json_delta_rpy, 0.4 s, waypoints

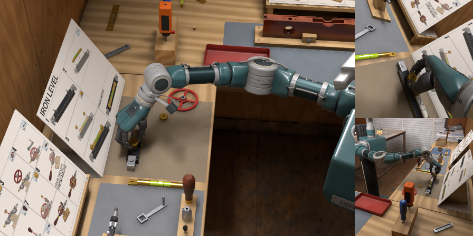R 685 133 60, 1 0 -100, 49 87 0, 20, tips 16 30 124, 23 65 125, 6 65 124, -10 41 59, -21 40 53. Base. Camera 29 1102 1426, 31 -60 -74, -89 -45 -1

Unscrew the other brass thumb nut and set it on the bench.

{"arm": {"position": {"x": 0.7, "y": 0.4, "z": 0.2}, "rotation": {"roll": 0.2, "pitch": -0.1, "yaw": 2.0}, "grip": 0.06, "thumb": {"thumb_x": -2.3, "thumb_y": 9.0, "thumb_z": -3.0}, "index": {"index_x": 0.0, "index_y": -5.0, "index_z": -2.0}, "middle": {"middle_x": 0.0, "middle_y": -1.9, "middle_z": -1.0}, "ring": {"ring_x": 0.0, "ring_y": 1.0, "ring_z": -2.0}, "little": {"little_x": 0.5, "little_y": 0.0, "little_z": -0.3}}, "base": {"forward": -0.8, "left": 0.5, "turn_left": 0.0}}
